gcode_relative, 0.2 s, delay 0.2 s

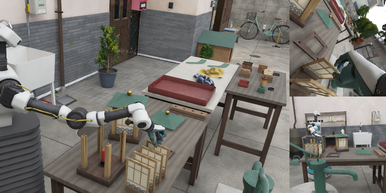R 650 -582 954, 21 -26 -94, 90 43 8, 17, tips 15 31 124, 24 63 125, 6 62 125, -10 40 66, -22 39 59. Base. Camera -142 -1511 1758, 54 74 -40, 83 -56 8

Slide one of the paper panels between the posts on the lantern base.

G91 G1 X0.0 Y0.0 Z0.0 A0.0 B0.0 C0.0 S6.3
M100 (thumb) -0.4 1.2 0.0
M100 (index) 0.0 -2.5 0.0
M100 (middle) 0.0 -2.5 0.0
